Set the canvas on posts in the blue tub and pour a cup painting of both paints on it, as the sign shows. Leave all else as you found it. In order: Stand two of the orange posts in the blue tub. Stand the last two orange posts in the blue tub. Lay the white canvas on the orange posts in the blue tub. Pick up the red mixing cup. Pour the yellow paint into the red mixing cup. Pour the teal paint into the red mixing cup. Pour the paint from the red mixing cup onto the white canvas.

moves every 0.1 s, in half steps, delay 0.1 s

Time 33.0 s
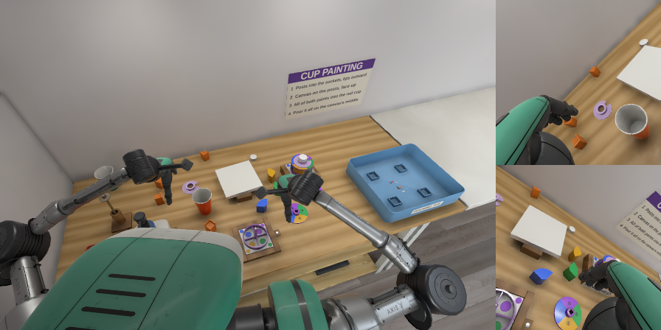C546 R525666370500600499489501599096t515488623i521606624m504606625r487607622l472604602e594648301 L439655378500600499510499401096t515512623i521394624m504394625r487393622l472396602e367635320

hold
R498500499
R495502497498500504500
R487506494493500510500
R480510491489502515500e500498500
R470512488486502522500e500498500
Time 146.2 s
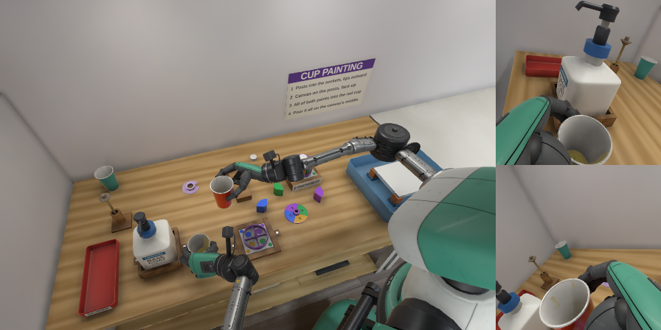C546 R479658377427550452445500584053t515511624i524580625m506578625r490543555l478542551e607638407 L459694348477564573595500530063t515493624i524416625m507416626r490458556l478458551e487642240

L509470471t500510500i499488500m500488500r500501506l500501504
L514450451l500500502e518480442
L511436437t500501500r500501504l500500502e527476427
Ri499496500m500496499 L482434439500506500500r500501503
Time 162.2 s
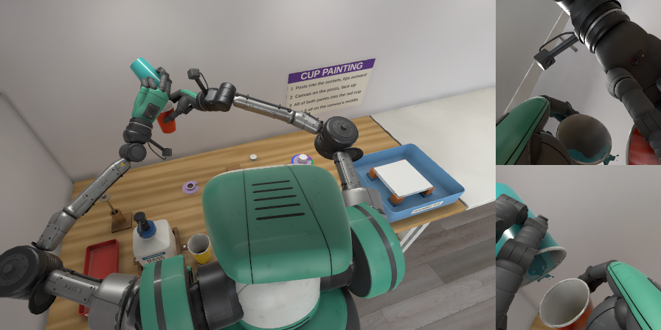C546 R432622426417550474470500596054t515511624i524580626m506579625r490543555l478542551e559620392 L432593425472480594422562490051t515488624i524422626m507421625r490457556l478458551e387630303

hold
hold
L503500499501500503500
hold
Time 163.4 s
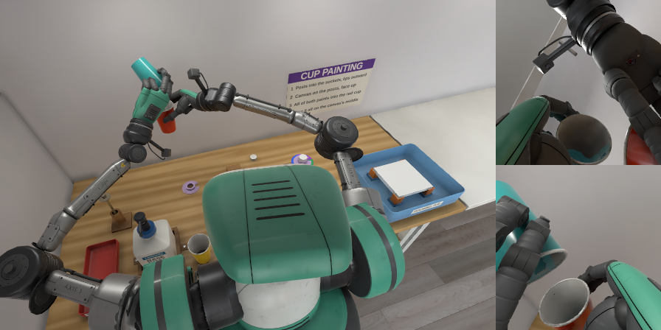C546 R432622426417550474470500596053t516511625i524581626m506579625r490543555l478542551e559620392 L433592424473476593419559491051t515488624i524422626m507421625r490457556l478458551e387631303

L501500498501500503500
Rt500509499 L503500499503500503500
hold
L503500499501500503500
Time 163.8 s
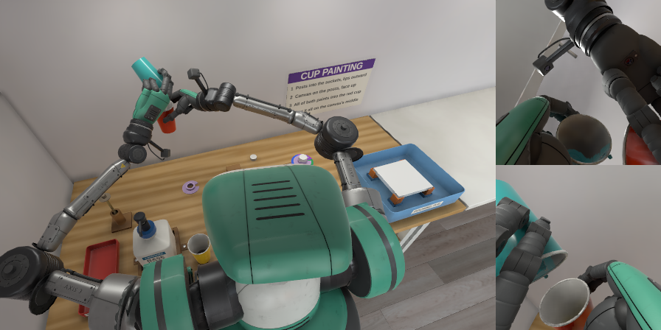C546 R432622426417550474470500596053t516511625i524581626m506579625r490543555l478542551e559620392 L433593424473475593418557492051t515488624i524422626m507421625r490457556l478458551e387631303

L501498498501500503500
L501498498501500503500
L501500498501500503500
hold
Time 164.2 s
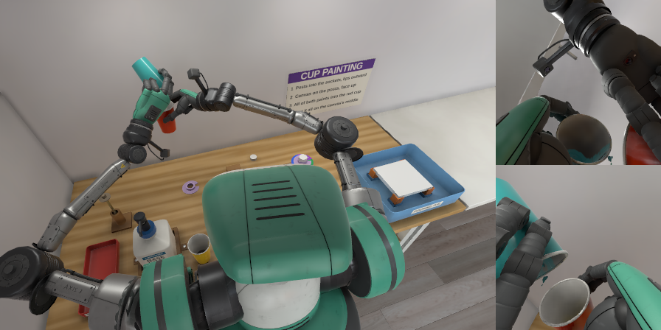C546 R432622426417550474470500596053t516511625i524581626m506579625r490543555l478542551e559620392 L433592424474473593417556493051t515488624i524422626m507421625r490457556l478458551e387631303

L503500499501500503500
L503498499503500503500
hold
L501500498501502503500
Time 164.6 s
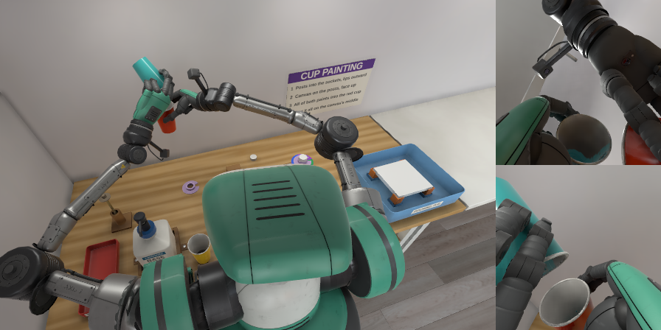C546 R432622426417550474470500596053t516511625i524581626m506579625r490543555l478542551e559620392 L434593424474472592416554493051t515488624i524422626m507421625r490457556l478458551e387632303

L501500498501500503500
L501500498501500503500
L503498499503500503500
Rt499508500
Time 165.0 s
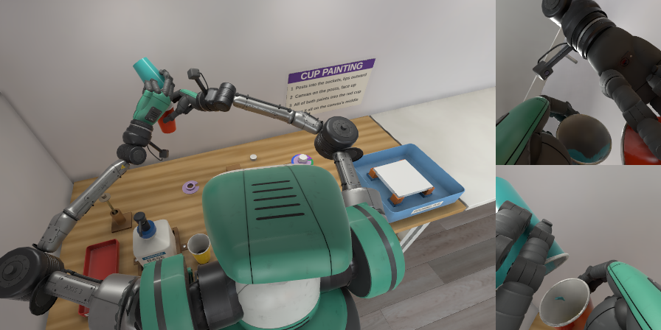C546 R432622426417550474470500596053t516511625i524581626m506579625r490543555l478542551e559620392 L434593424475470592415553494051t515488624i524422626m507421625r490457556l478458551e387632302

L503500499501500503500
L503500499501500503500
L501500498501500503500
L501498498501500503500
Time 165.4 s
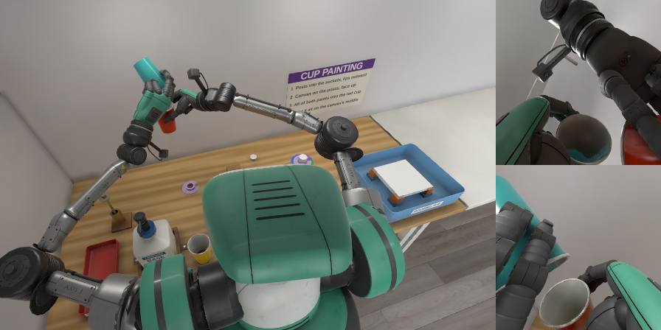C546 R432622426417550474470500596054t515511625i524580626m506579625r490543555l478542551e559620392 L434593424476469592414551495051t515488624i524422626m507421625r490457556l478458551e387632303

L501498498501500503500
L503500499503500503500
Rt501509499
hold
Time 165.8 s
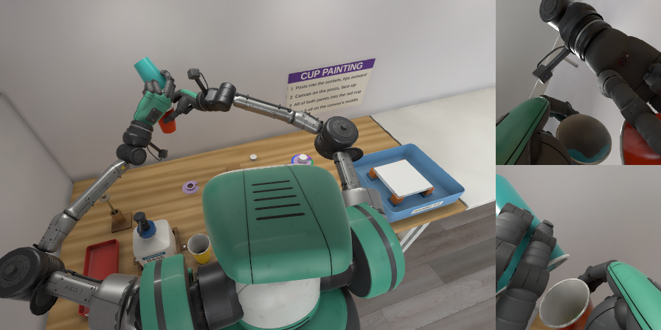C546 R432622426417550474470500596054t515511625i524580626m506579625r490543555l478542551e559620392 L434593424476467591413549495051t515488624i524422626m507421625r490457556l478458551e387632303

hold
hold
hold
hold
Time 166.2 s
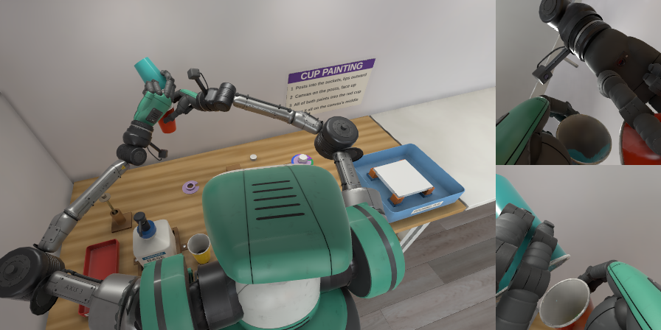C546 R432622426417550474470500596053t515511624i524580626m506579625r490543555l478542551e559620392 L434593424476467591413549495051t515488624i524422626m507421625r490457556l478458551e387632303

hold
hold
hold
L496498500494500489500
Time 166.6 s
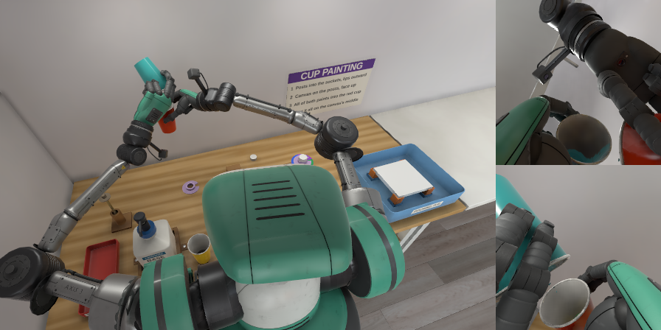C546 R432622426417550474470500596053t515511624i524580626m506579625r490543555l478542551e559620392 L434593424476467591413549495051t515488624i524422626m507421625r490457556l478458551e387632303

Rt502509500 L491496505489500477500
L488496508482500467500
L485496509479500460500e501478498
L483496508476500456500
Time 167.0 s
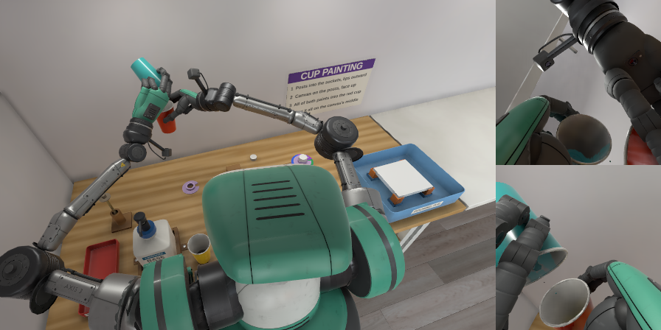C546 R432622426417550474470500596053t516511625i524580626m506579625r490543555l478542551e559620392 L432593425472482594424564489051t515488624i524422626m507421625r490457556l478458551e387631303

L481496509474500455500
L481496509474500455500
L481496509474500455500
L480498511475500453500
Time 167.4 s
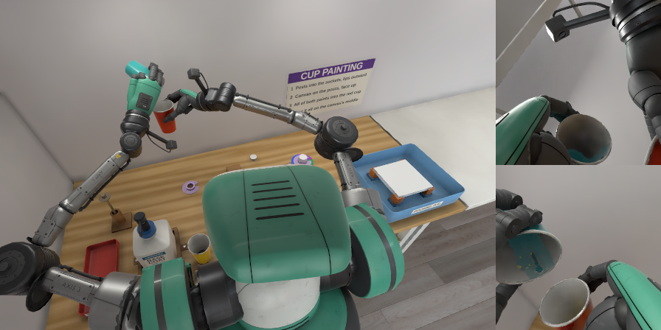C546 R432622426417550474470500596053t516511625i524580626m506579625r490543555l478542551e559620392 L428593427470510595449582475051t515488624i524422626m507421625r490457556l478458551e388626303

L480498511475500453500
L480500511474500455500e507468499
L483504508474500455500
L483504508477500454500
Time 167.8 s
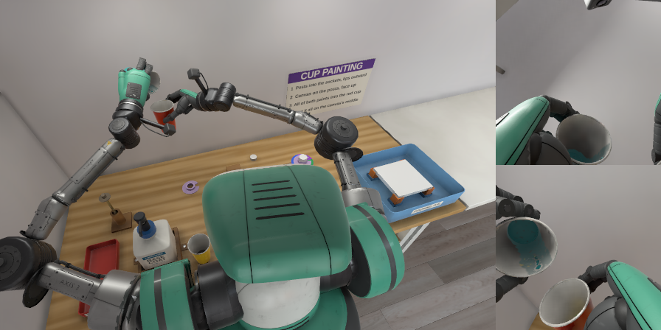C546 R432622426417550474470500596053t516511625i524580626m506579625r490543555l478542551e559620392 L423594430478537590478588458051t515488624i524422626m507421625r490457556l478458551e389620303

L482506510475500453500
L482508510474500455500
L482510510474500455500
L482510510474500455500
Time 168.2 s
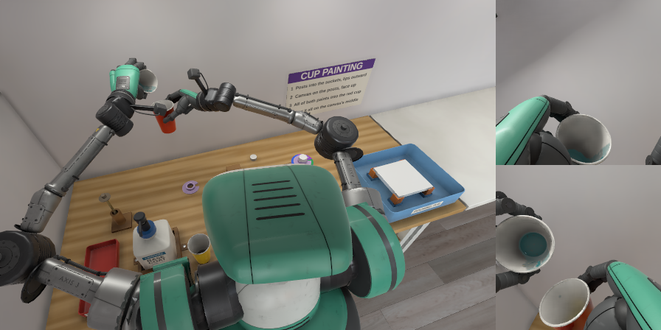C546 R432622426417550474470500596053t516511625i524580626m506579625r490543555l478542551e559620392 L420597432497561579511579440051t515488624i524422626m507421625r490457556l478458551e391615305

L481510509474500455500
L474512514476500456500e508486510
Rt500509499 L462512520477500454500
L449518525477500454500
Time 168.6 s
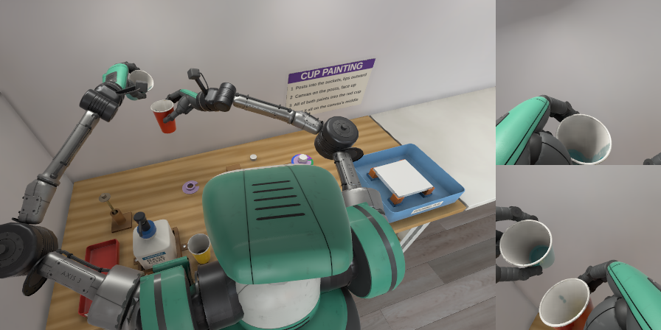C546 R432622426417550474470500596053t516511625i524580626m506579625r490543555l478542551e559620392 L415600435520572567534559427051t515488624i524422626m507421625r490457556l478458551e393612308

L438530524476498456500
L436554510483494466500
L437578493490490478500
L439588483495488482500e479536468
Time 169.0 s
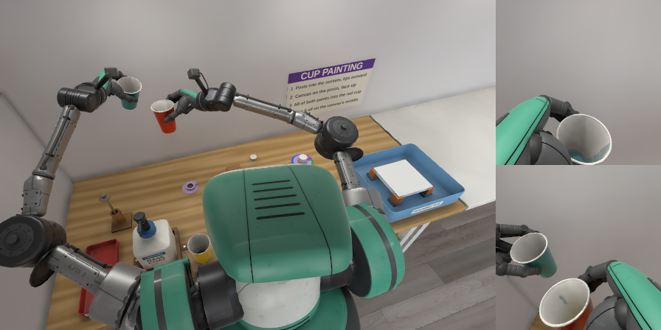C546 R432622426417550474470500596053t516511624i524580626m506579625r490543555l478542551e559620392 L403610438536573558548539421051t515488624i524422626m507421625r490457556l478458551e393615311

L442590482496488485500e482532467
L442592482495488487500e485530471
L444590483495488487500
L443592485496488485500
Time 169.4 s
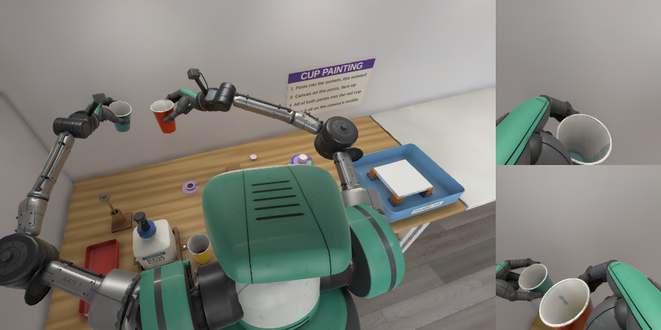C546 R432622426417550474470500596053t515511624i524580626m506579625r490543555l478542551e559620392 L389632434539571559560528426051t515488624i524422626m507421625r490457556l478458551e388624304

L441590484496488485500
L442590482495488487500
L442590482495488487500
L444590483494488484500e497522492
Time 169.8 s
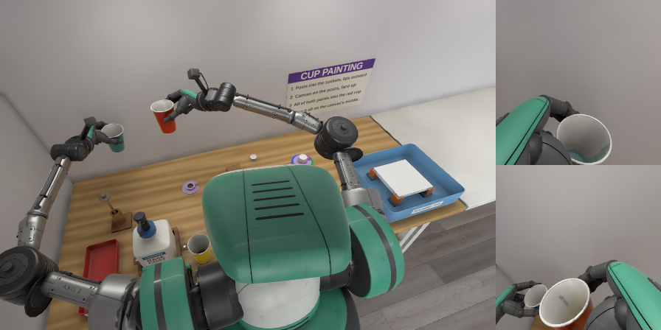C546 R432622426417550474470500596053t515511624i524580626m506579625r490543555l478542551e559620392 L376652430541568560570519431051t515488624i524422626m507421625r490457556l478458551e386631300

L441590484494486484500e498518499
L441590484495486487500e499524502
L444592483495488487500e500530504
L444590483495488487500e501528512
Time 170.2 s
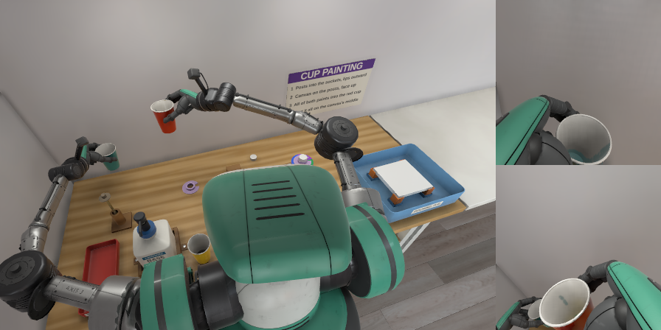C546 R432622426417550474470500596053t515511624i524580626m506579625r490543555l478542551e559620392 L365669428543566561577509436051t515488624i524422626m507421625r490457556l478458551e386634300

L449586486497490488500e502528519
L463576490497492492500
L479564493498494495500
L493554497
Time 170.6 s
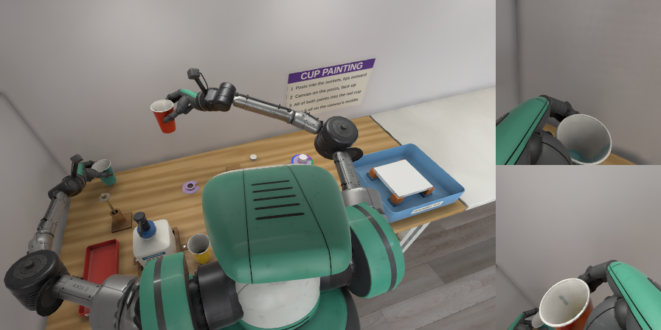C546 R432622426417550474470500596053t515511624i524580626m506579625r490543555l478542551e559620392 L356687425544564562581501442051t515488624i524422626m507421625r490457556l478458551e387641303

L498542499
L500522500
L500506500
hold
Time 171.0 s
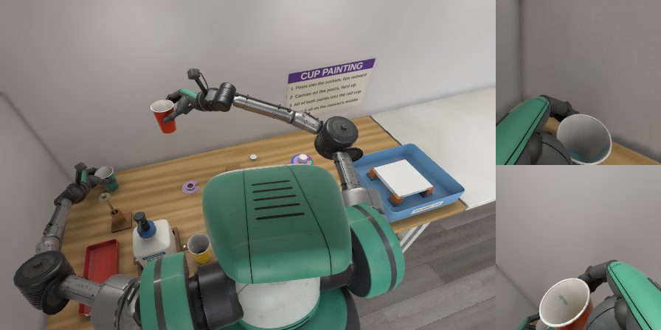C546 R432622426417550474470500596053t515511624i524580626m506579625r490543555l478542551e559620392 L355695425544564563582500442051t515488624i524422626m507421625r490457556l478458551e387645305

hold
hold
hold
hold
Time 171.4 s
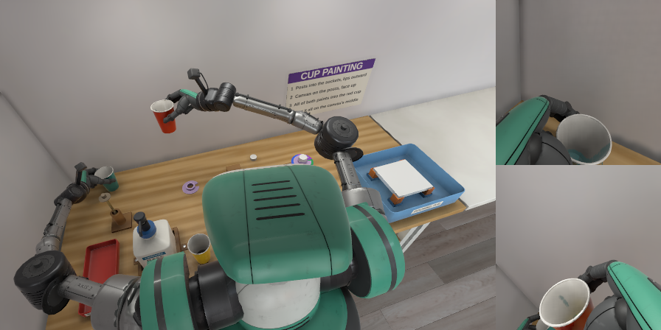C546 R432622426417550474470500596053t515511624i524580626m506579625r490543555l478542551e559620392 L355695425544564563582500442051t515488624i524422626m507421625r490457556l478458551e387645305

hold
hold
R527504499501502498500 Lt501492499i499504499m500505499
R555508499501506498500 L499498497t500497500i500501500m500502500
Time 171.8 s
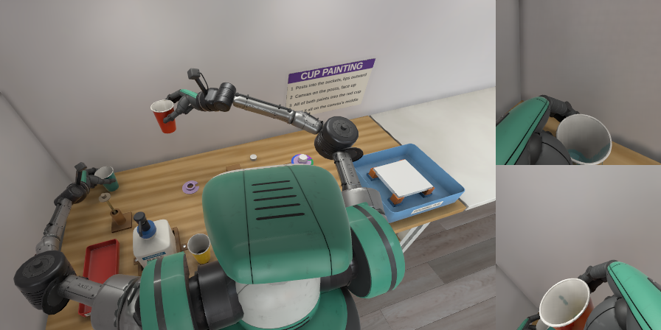C546 R433622426417550474470500596053t516511624i524580626m506579625r490543555l478542551e559620392 L355695425544564563582500442051t515488624i524422626m507421625r490457556l478458551e387645305

R583512501501508498500 Lt500501500i500499500m500499500
R598516501500510496500e591502493 L501496498t500501500i500498500m500498500
R607518501500510496500e599504486 L501496498t500501500i500498500m500498500
R608518499500510496500e600512480 L499496497t500502500i500498500m500498500
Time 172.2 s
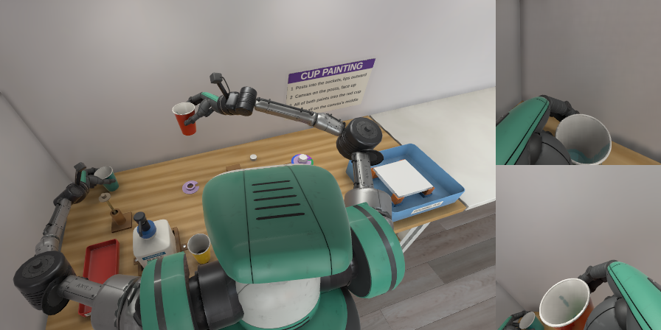C546 R455626426417552482479500598053t515511624i524580626m506579625r490543555l478542551e580622391 L355694425544564563582500442056t515490624i524420625m507419625r490457556l478458551e387645305

R608518499500510496500e596516474 L499496497t500505500i500493500m500494500r500501501l500501501
R608516499500510496500e593512466 L499494497t500510500i500488500m500489500r500501502
R608518499500510496500e592516458 L496492494t500514500i500485500m500485500r500502506l501502505
R608516499500510496500e588518452 L495490491t500509500i500489500r500501504l501501504
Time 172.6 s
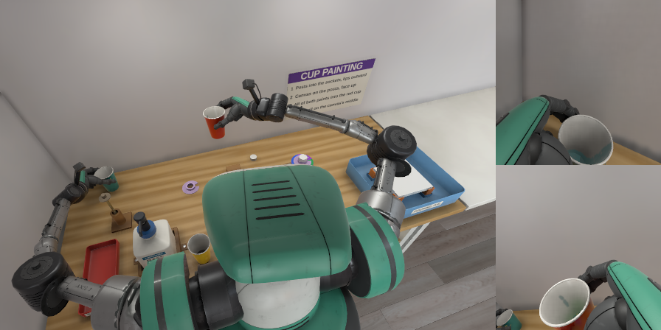C546 R478630426417554489487500599053t515511624i524580626m506579625r490543555l478542551e600625383 L354693424544564562582500442078t515501625i524408626m507408626r490459558l478460553e387645304

R610516500500510496500e581520447 L492486488l501502504
R610518500500510496500e578522441 L491482485r500500502l501501503
R607518501500512496500e574520435 L485458480
R608518499500512496500 L483434475r500500502
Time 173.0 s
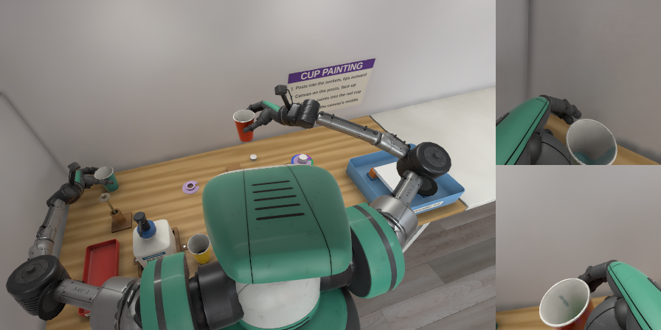C546 R499633426418556495495500600053t515511624i524580626m506579625r490543555l478542551e614628374 L353690421544564563582500442087t515505624i524402626m507402625r490459562l479462557e387644302

R608518499501510494500 L487416481r500500502l500500501
R608518499500510496500 L497410492r500500502l500500501
R607518501502510496500 L502408501r500500502
R607520501502510496500 L500416500r500500502l500499501
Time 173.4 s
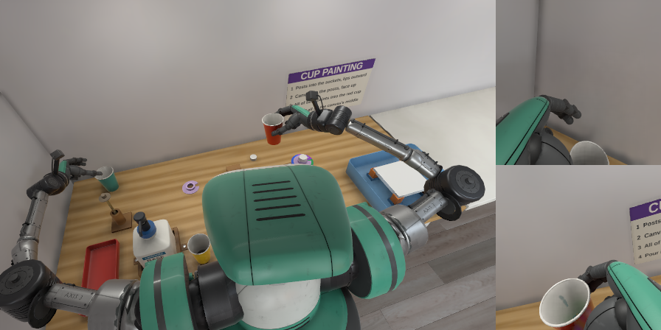C546 R522637426419559503503500600053t515511624i524580626m506579625r490543555l478542551e627633357 L351672418544564563582500442088t515505624i524402626m507402625r490459564l479462559e386638297

R607518501500510496500 L500434500
R607516501500510496500e527522422 L500452500
R607518501500512496500e522524424 L500474500e500488500
R607518501500512496500e514522427
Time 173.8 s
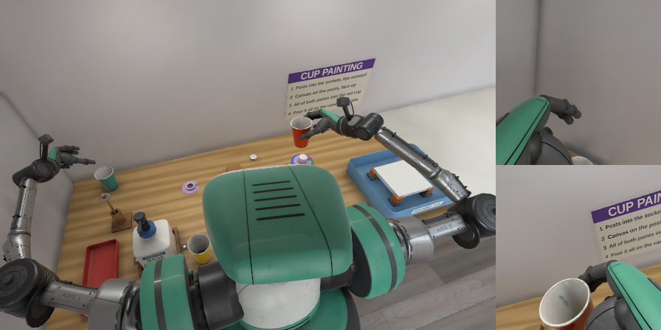C546 R549642427422562511513499599053t515511624i524580626m506579625r490543555l478542551e636639335 L351659418544565562582500442088t515505624i524402626m507402625r490459566l478461560e386634297

R607516501500512496500e509520432
R606518500500510496500
R606518500500510496500
R607520501502512496500
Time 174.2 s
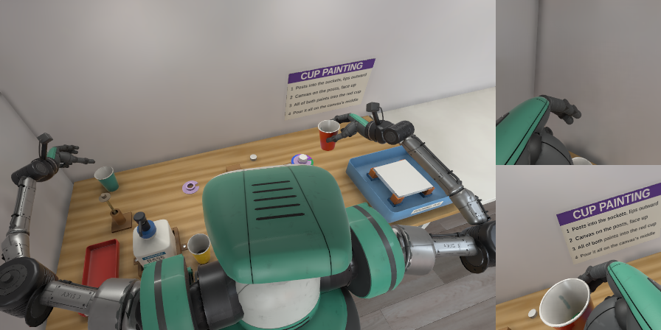C546 R573646427425564517521498598053t515511624i524580626m506579625r490543555l478542551e637643320 L350659418544564562582500442088t515505624i524402626m507402625r490459566l478461560e386634297

R607520501502512496500e498518453
R607518501500512496500e496518465
R607518501500512496500e495516472
R606520500500512496500
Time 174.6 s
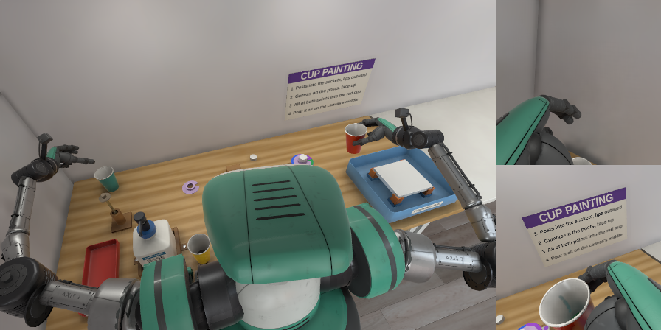C546 R594650427429566524529497596053t515511624i524580626m506579625r490543555l478542551e636646313 L350659418544564563582500442088t515505624i524402626m507402625r490459566l478461560e386634297

R606518500500512496500
R606518500500510496500
R607518501502510496500
R607518501502512496500e499514497
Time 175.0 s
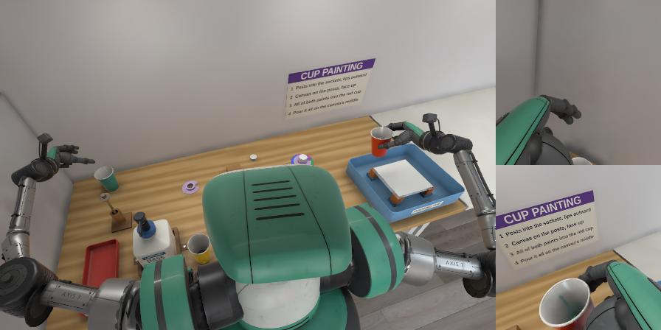C546 R617654427433568529536495593053t515511624i524580626m506579625r490543555l478542551e636648309 L350659418544564562582500442088t515505624i524402626m507402625r490459566l478461560e386634297

R604518499500512496500
R598516501500512496500
R579514501500510496500
R557510500501508498500
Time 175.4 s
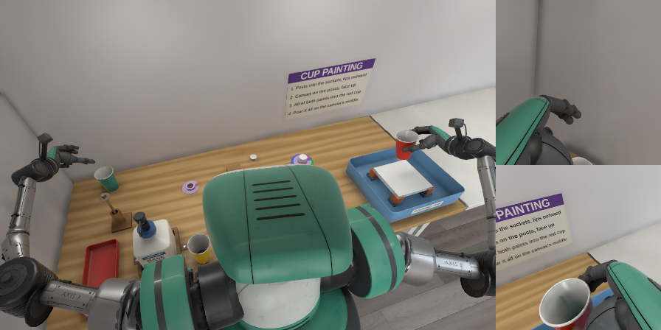C546 R639658427437569535544494590053t515511624i524580626m506579625r490543555l478542551e636649310 L351659418544564562582500442088t515505624i524402626m507402625r490459566l478461560e386634297

R529504500501504498500
R509500500
R500498500
hold
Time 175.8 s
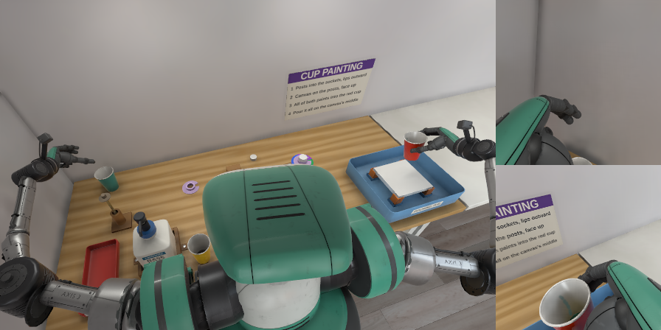C546 R645659427439570537546493589053t515511624i524580626m506579625r490543555l478542551e636649311 L350659418544564562582500442088t515505624i524402626m507402625r490459566l478461560e386634297

hold
B499499500
B493493500
B485484501
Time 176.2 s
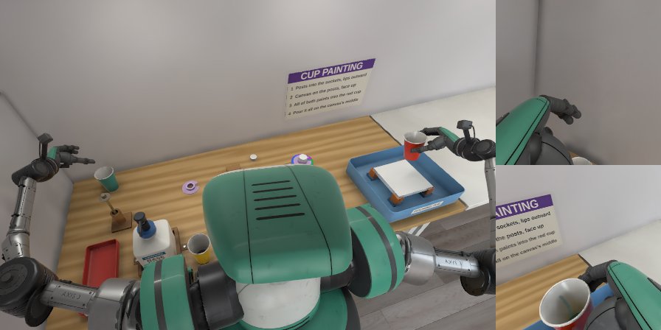C546 R645659427439570537546493589053t515511624i524580626m506579625r490543555l478542551e636649311 L351659418544564562582500442088t515505624i524402626m507402625r490459566l478461560e386634297

B477477502
B474474502
B476477501
B484484501
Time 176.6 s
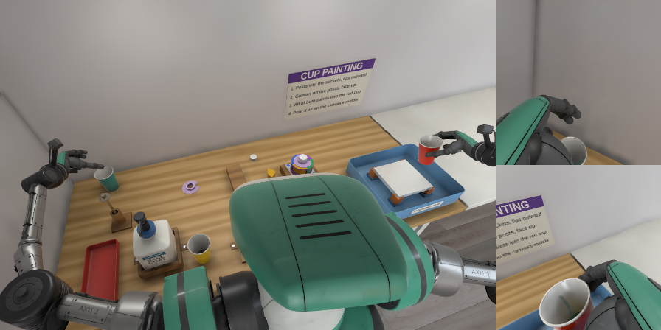C546 R660659420438570537545493589053t515511624i524580626m506579625r490543555l478542551e650649304 L365657410544564563582501442088t515505624i524402626m507402625r490459566l478461560e400634289

B494493501
hold
hold
hold
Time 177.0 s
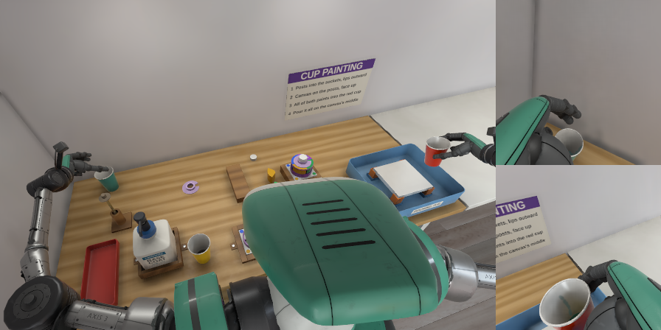C546 R660659420439570536545493589053t515511624i524580626m506579625r490543555l478542551e652649303 L366659409544564563582500443088t515505624i524402626m507402625r490459566l478461560e402634288

hold
hold
hold
hold
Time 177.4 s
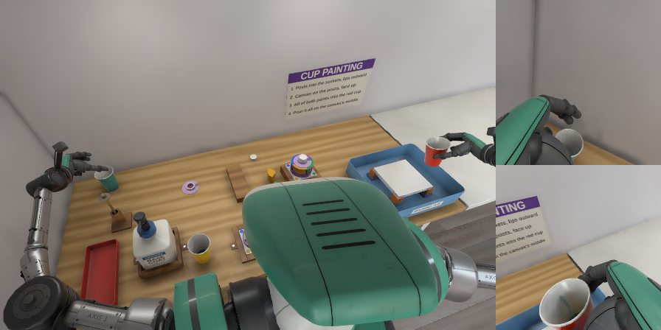C546 R661659419438570537545493589053t515511624i524580626m506579625r490543555l478542551e652649303 L366658409544564563582500443088t515505624i524402626m507402625r490459566l478461560e402634288

hold
hold
hold
hold
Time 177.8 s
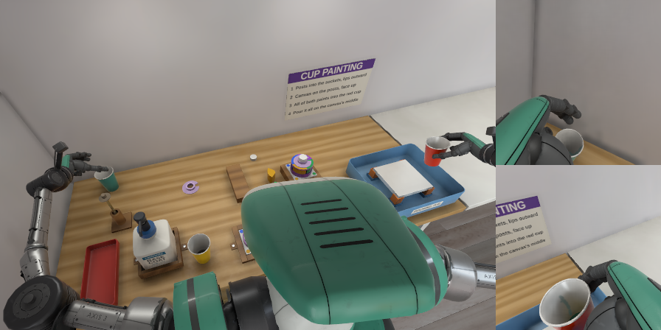C546 R660659420439570537545493589053t515511624i524580626m506579625r490543555l478542551e652649303 L366659409544564563582500443088t515505624i524402626m507402625r490459566l478461560e402634288

hold
hold
hold
hold
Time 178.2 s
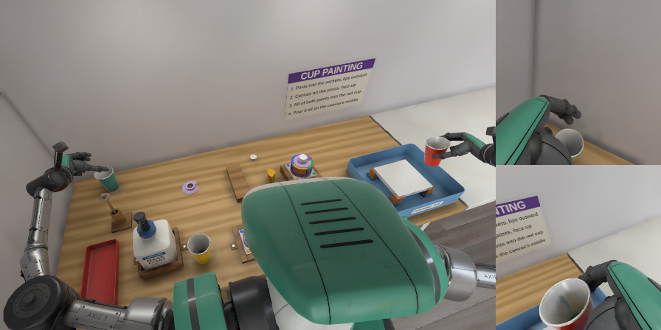C546 R660659420439570537545493589053t515511624i524580626m506579625r490543555l478542551e652649303 L366659409544564563582500443088t515505624i524402626m507402625r490459566l478461560e402634288

hold
R500504500498500490500
R498508499496500480500
R496512498494500471500
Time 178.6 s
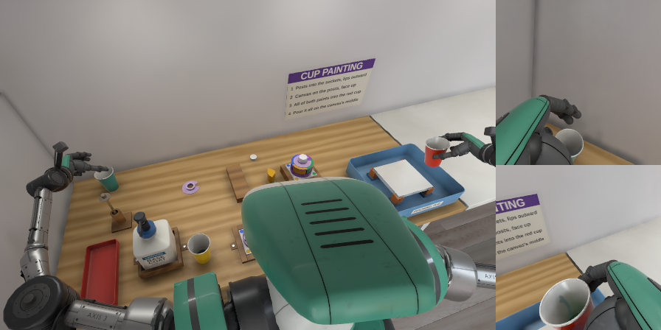C546 R660660420444575535544491589053t515511624i524580626m506579625r490543555l478542551e652648303 L366659409544564563582500443088t515505624i524402626m507402625r490459566l478461560e402634288

R497516497493500464500
R496518498492500461500
R496518498492500459500
R496518498492500459500
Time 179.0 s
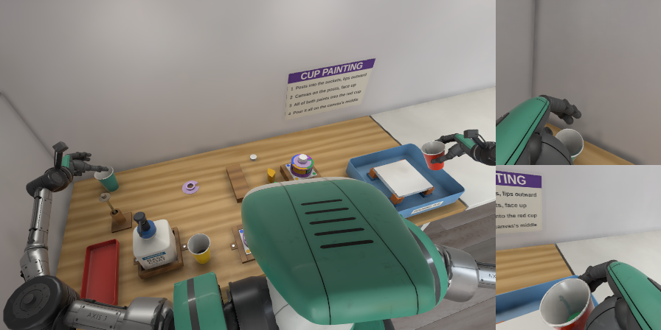C546 R661664419464588531541486590053t515511624i524580626m506579625r490543555l478542551e652645302 L366659409544564563582500443088t515505624i524402626m507402625r490459566l478461560e402634288

R496520498492502461500
R496520498492502461500e501486503
R496520498492500459500
R496520498492500459500
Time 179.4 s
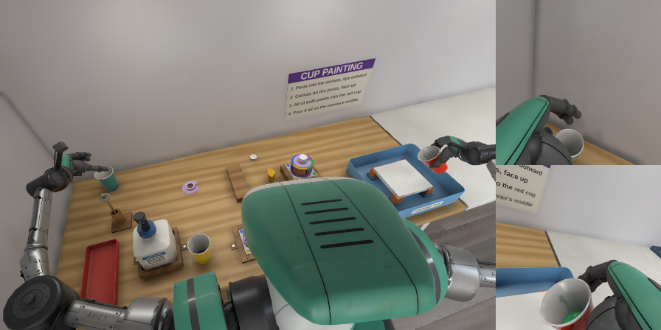C546 R661669419492597525537480591053t515511624i524580626m506579625r490543555l478542551e652641301 L366659409544564563582500443088t515505624i524402626m507402625r490459566l478461560e402634288

R496520498490500460500
R494518499490500460500
R491514500492500459500
R486508502492500459500
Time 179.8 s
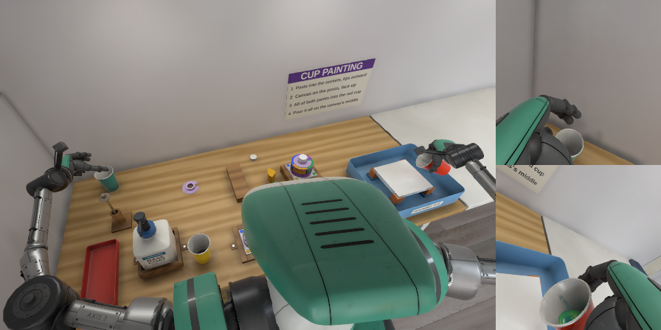C546 R661673418526595517528475593053t515511624i524580626m506579625r490543555l478542551e653636303 L366659409544564563582500443088t515505624i524402626m507402625r490459566l478461560e402634288

R483504503492500461500
R483500503492500461500e502498529
R483498503492502459500
R480496504491500458500
